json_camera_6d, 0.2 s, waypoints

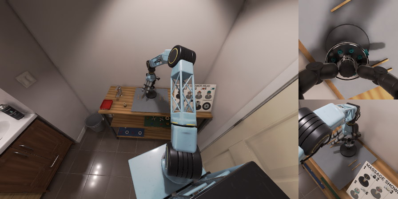R 23 -154 1171, 0 68 73, -57 60 -56, 30, tips 0 -28 158, 30 123 158, 0 25 159, -30 122 159. Camera 908, 0 -68 -73
{"arm": {"position": [0.023, -0.154, 1.171], "rotation": [0.820, 0.416, -0.394, -0.573, 0.599, -0.559], "gripper": 0.030, "thumb": [0.000, -0.028, 0.158], "index": [0.030, 0.123, 0.158], "middle": [0.000, 0.025, 0.159], "ring": [-0.030, 0.122, 0.159]}}

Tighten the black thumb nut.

{"arm": {"position": [0.025, -0.154, 1.171], "rotation": [0.977, 0.157, -0.143, -0.212, 0.713, -0.668], "gripper": 0.024, "thumb": [0.000, -0.024, 0.158], "index": [0.030, 0.124, 0.157], "middle": [0.000, 0.021, 0.159], "ring": [-0.030, 0.124, 0.157]}}
